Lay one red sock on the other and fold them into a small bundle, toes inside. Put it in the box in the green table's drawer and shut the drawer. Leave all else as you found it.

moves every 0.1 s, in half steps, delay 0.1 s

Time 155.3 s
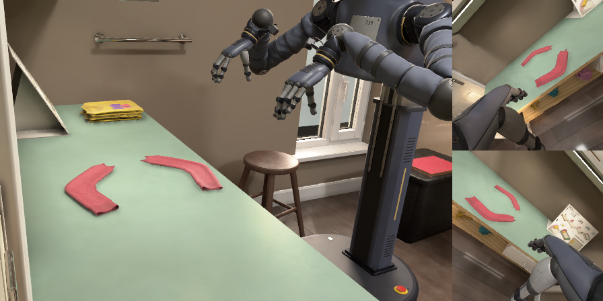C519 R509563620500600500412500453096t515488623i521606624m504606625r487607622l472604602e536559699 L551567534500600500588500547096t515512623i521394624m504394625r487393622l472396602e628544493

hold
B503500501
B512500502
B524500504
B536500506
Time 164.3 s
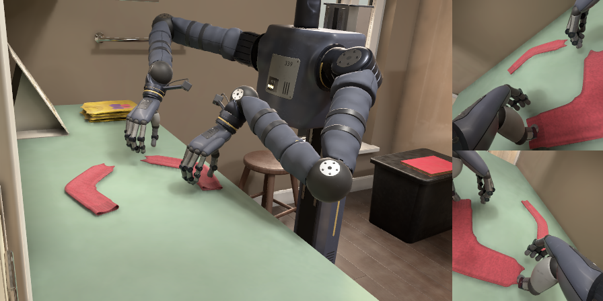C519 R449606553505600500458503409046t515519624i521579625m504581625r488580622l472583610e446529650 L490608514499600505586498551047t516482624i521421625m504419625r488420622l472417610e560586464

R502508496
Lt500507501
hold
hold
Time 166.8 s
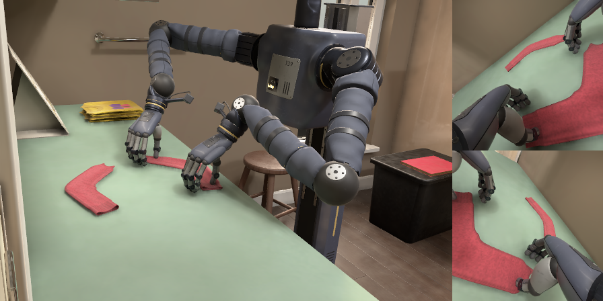C519 R450613552505600500458502409049t515516625i521579625m504579625r488577622l473578609e445533648 L491613513499600505587498550048t515485625i521421625m504421626r488423622l473422609e564587464

R502504506t501516497i500492499m500495499r500497500 L505502503t501484497i500508499m500505499r500504500l500503500
R504504507t501510498m500494499r500497500l500498500 L505502503t501489498m500506499r500504500l500503500
R504504507t501510498i500493499m500492499r500496500l500496500 L505502503t501489498i500507499m500507499r500504500l500504500
Rt500509498i500493499m500493499r500495500l500495500 L505500503t500496500i500504500r500504500l500504500
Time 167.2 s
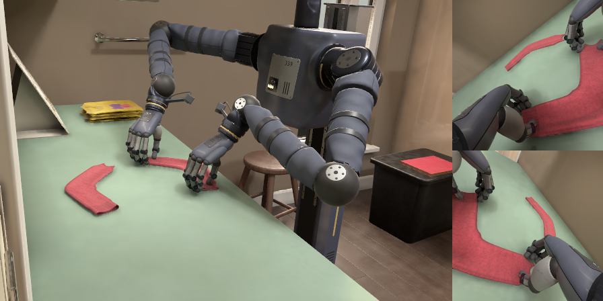C519 R451613553505600500458502409027t516530622i521570624m504574624r488572622l472574609e445533649 L492613514499600505587498550026t516469622i521430624m504426625r488429622l472427609e564587464

R502504506m500494500 L504500502t500492498i500506499m500506499r500504500l500504500
R502504506t500506499i500495500m500495500r500496500l500496500 L504502502t500493498i500506499m500506499r500504500l500504500
R502504506t500504500i500496500m500495500r500496500l500496500 L503502503t500493498i500506499r500504500l500504500
R502504506t500504500m500495500r500496500l500496500 L503502503i500504500m500504500r500504500l500504500
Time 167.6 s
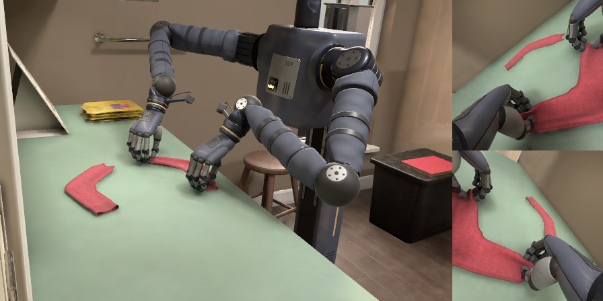C519 R451613554505600500458502409012t516539621i521563624m504569624r488567622l472569609e445533650 L493613514499600505586498550010t516461620i521437623m504433624r488434622l472432609e565588464

R502504506t500504499i500496499m500494499r500496500l500496500 L503502503t500497500i500503500m500503500r500503500l500503500
R502506506t500504499m500495500r500496500l500496500 L505504503t500497500i500503500m500503500r500503500l500503500
R504504507i500496500m500495500 L505504503t500497500i500503500m500503500r500503500l500503500
R504504507t500502500r500498500l500498500 L505502503t500497499m500504500r500503500l500503500
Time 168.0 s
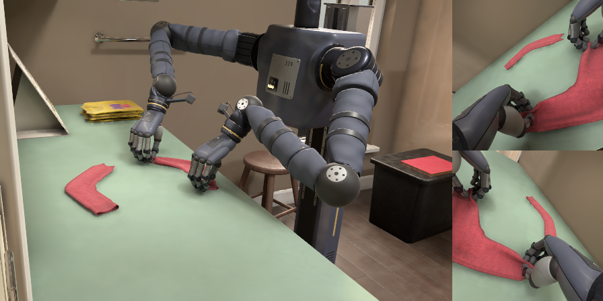C519 R452613555505600500458502409004t516543620i521559623m504564624r488562622l472564609e446533651 L494613515499600505587498550004t516457620i521441623m504436624r488438622l472436609e565588464

R502506506t500502500m500496500r500498500l500498500 L505504503t500497499i500503499m500504500r500503500l500503500
R502506506t500503499i500497499m500496500r500497500l500497500 L505504503t500497499i500503499m500504500
Rt500504499 Lr500502500l500502500
Ri500496499m500496500r500498500 Li500503499
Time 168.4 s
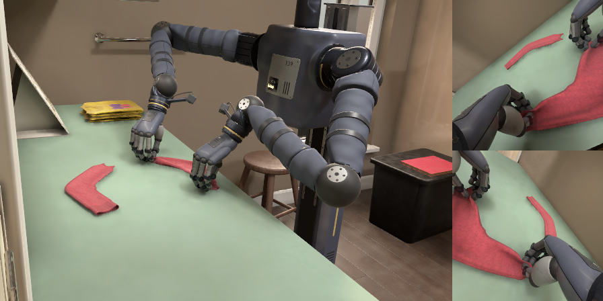C519 R452613556505600500458502409001t516544620i521558624m504562624r488559622l472561609e446534651 L494613515499600505586499550001t516456620i521441623m504439624r488441622l472439609e565588464

Rl500499500 Lt500497499
R503504503500502497500t500504499m500496500r500499500l500499500 Li500504499m500502500r500501500l500501500
Ri499495499r500499500l500498500
Rt500505499m500497500r500498500 Lt500496499m500503500
Rt500505498 Lr500501500
Rt501506498i500494498m500496500r500498500l500499500 Li499505499l500501500
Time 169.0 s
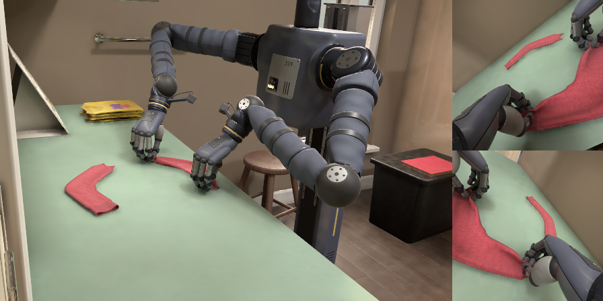C519 R452613556505600499457502410000t516544621i520558624m504559624r488556622l472558609e446534652 L494613515499600505587499550000t517456620i521441624m504440624r488443622l472440609e565588464

Rl500499500 Lt500495499m500503500r500501500
R500506503t501507497i500493498 Lt500494498i499506498r500501500
R500506503t501508497i500492498m501496499r500499500l500499500 L501502502m500503499r500501500l500501500
Lt500493497i500507498m500504499r500501500l500502500
Rl500499500 Lr500501500
Rt501509496i499492497m500497499r500499500l500499500
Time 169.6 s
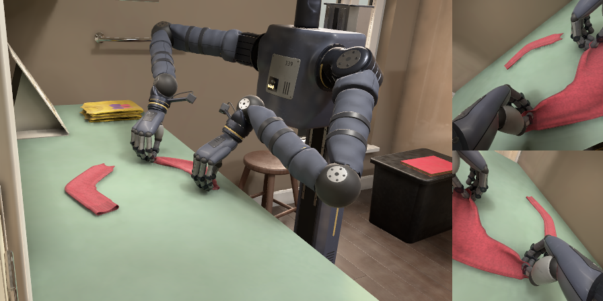C519 R452613556506600499457502410000t516544621i521558625m505557624r488554622l472556609e446534652 L495613515499600505586498550000t516456621i521441624m504443624r488444622l472443609e565588464

Li500508498r500501500
Rm500497499 Lt501492497
Lr500501500
Lm500503499l501501500
R498500501 L498496501i500508497r500501500
R497482500 L493480498t500491497
R495456497 L486454493
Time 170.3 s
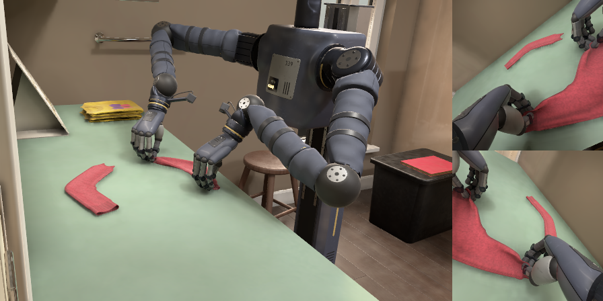C519 R452612556506600500457502410000t516544621i521558625m504557624r488554622l472556609e446533652 L494612515499600505586498550000t517456621i521442625m504444624r488446622l473444609e564588464

R491430492 L483430488
R488416489 L480416485i499509497e455462490
R483412488 L473412483m501503499r500501500l500501500e451436476
R474420485498502501500 L462420477500502500500e458412465
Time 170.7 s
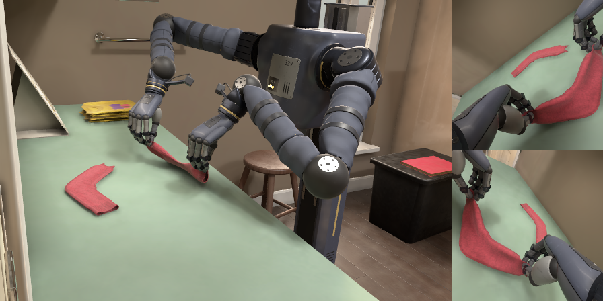C519 R450598554506600499457502410000t516544621i521558625m504557624r488554622l472556609e447527653 L491598513499600505587498550000t517455622i521441625m504443624r488446622l473444609e558583463

R461436478498508504500 L445434468499504506500t500491496e473422470
R450454474495516507500 L426452458500504510500i499510497e486452483
R440474469491520508500 L409474450500506513500
R434488467491522508500e491496476 L398492446500508513500
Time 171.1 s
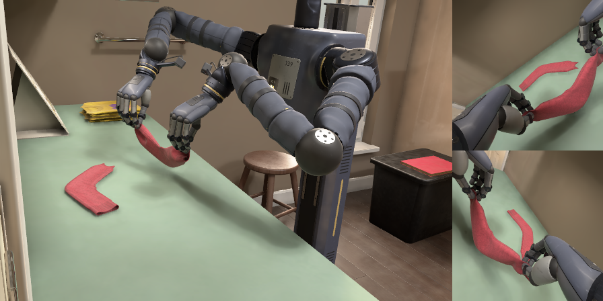C519 R439585549501600495448497414000t516544621i521558625m504557624r488554622l472556609e447521651 L475585504494600505588503547000t517456622i521442625m505444624r488447622l473445609e551567458

R431496467491524508500e489498471 L394498445499508514500m500503499
R428500466489524509500e489502468 L396500443499508514500t500490496
R429500465489522509500t501509497 L396500443500508516500
R429498465489522509500 L394502445500508516500m500503499
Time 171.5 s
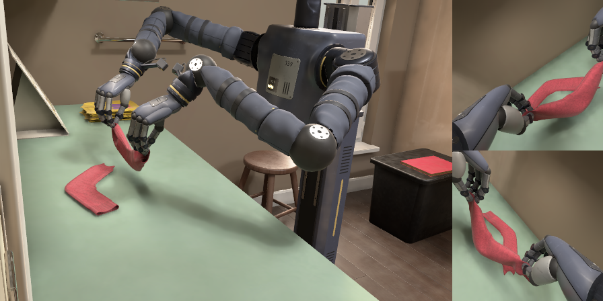C519 R424584541495599489435488425000t516544621i521558625m504557624r488554622l472556609e445521644 L452584492485599506590511542000t517456622i521442625m504444624r488447622l473445609e547566459

R429498465489524509500l501499500 L394500445498508517500
R428500466490524510500t501510496i500491497r500499500 L397502445497508515500
R428500466490524510500m500496499e490510456 L397502445499508514500r500501500l500501500e458486524
R431500467489522509500e491508455 L397502445500508516500e452482530
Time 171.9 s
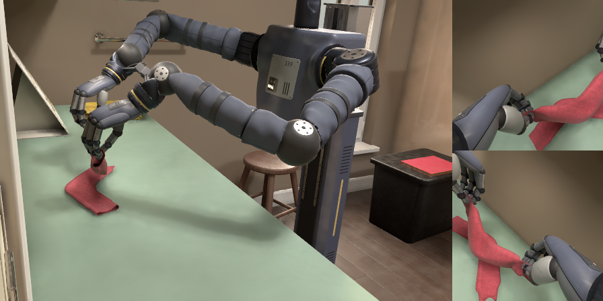C519 R408584533486598483424478438000t516544622i521558625m504557625r488553622l473555609e442524635 L429584481476597507591520536000t517456622i521442625m504444624r488447622l473445609e538564464

R434498467489522509500 L400502448498508517500e446482535
R442500470491520508500 L412504453499506514500i500510496m500503499
R455498477494516508500l500499500 L432502465498504510500
R473498486497510505500 L458502478498504507500
